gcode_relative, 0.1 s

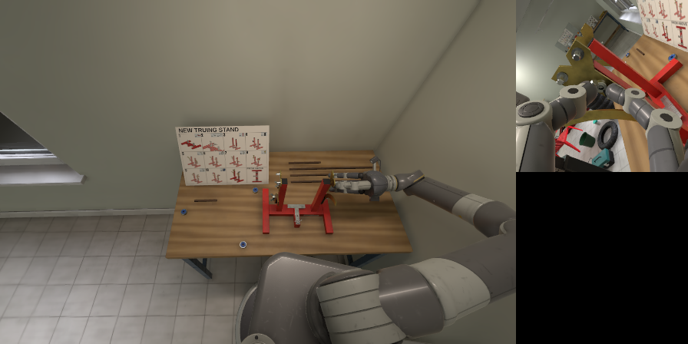R 484 -29 255, -21 98 -7, 57 6 -82, 9, tips 0 -18 176, 30 123 159, 0 15 178, -30 125 157. Base. Camera 9 172 979, 54 12 -83, 22 -98 0

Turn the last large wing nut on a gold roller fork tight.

G91 G1 X0.0 Y0.0 Z0.0 A-2.8 B11.7 C-1.0 S5.7
M100 (thumb) 0.0 1.6 -0.7
